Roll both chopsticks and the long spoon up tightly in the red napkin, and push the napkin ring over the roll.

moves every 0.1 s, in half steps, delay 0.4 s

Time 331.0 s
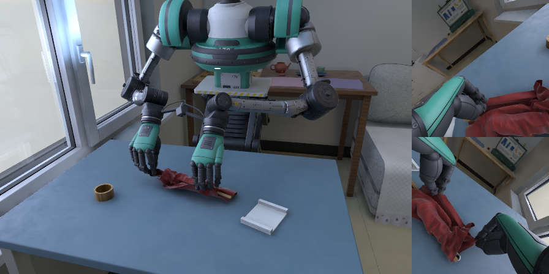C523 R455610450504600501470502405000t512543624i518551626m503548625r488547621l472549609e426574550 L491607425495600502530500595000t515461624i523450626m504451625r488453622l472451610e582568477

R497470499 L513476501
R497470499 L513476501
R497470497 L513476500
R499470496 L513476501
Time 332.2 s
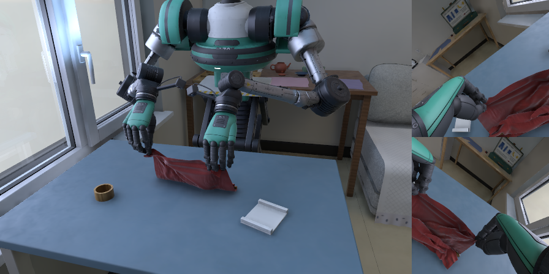C523 R454591448504600501470502405000t512543624i518551626m503548625r488547621l472549609e424571544 L499593426495600501530500595000t515461624i523450626m504451625r488453622l472451610e589564475

hold
hold
R499490496 L502488499
R497480493 L503478501
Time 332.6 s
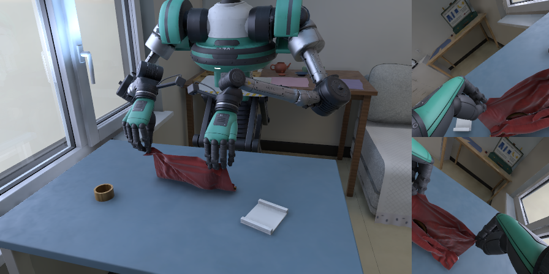C523 R454590448504600501470502405000t512543624i518551626m503548625r488547621l472549609e424571544 L499593426495600502530500595000t515461624i523450626m504451625r488453622l472451610e589564475

R497474493 L504474500
R498476494 L505476502
R497476493 L503476503
R495478493 L503474501
R495476493 L503474501
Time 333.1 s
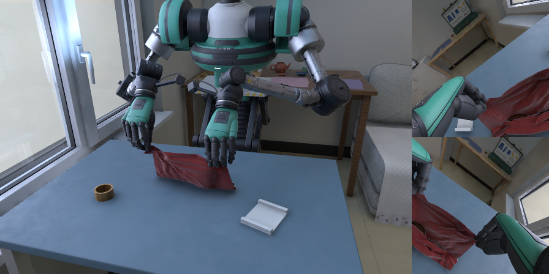C523 R453588447504600501470502405000t512543624i518551626m503548625r488547621l472549609e424570541 L500590426495600502530500595000t515461624i523450626m504451625r488453622l472451610e589563474

R497476493 L503474501
R497476493 L503476503
R497478493 L503478501
R497486497 L503486501
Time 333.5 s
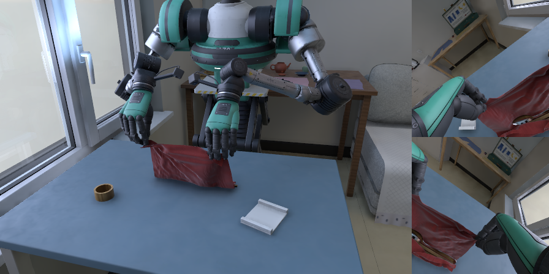C523 R452583445504600501470502405000t512543624i518551626m503548625r488547621l472549609e424569538 L501584426495600501530500595000t515461624i523450626m504451625r488453622l472451610e589562473

hold
L500498500
hold
hold
